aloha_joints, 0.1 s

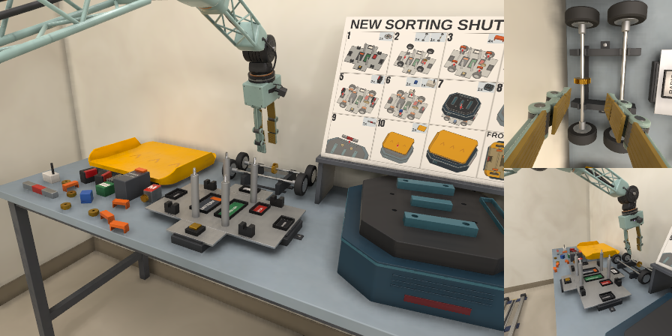R joints -1 66 49 0 50 -81, 1178 14 162, 27 0 -96, -96 13 -26, 62. Torso joints 167. Base. Camera 52 -495 510, 84 42 -34, 46 -89 3
[-0.013, 1.148, 0.847, -0.004, 0.877, -1.421, 0.35, 0.167, 0.000, 0.000, 0.000]

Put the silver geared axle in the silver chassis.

[0.000, 1.196, 0.841, -0.010, 0.777, -1.541, 0.35, 0.167, 0.000, 0.000, 0.000]
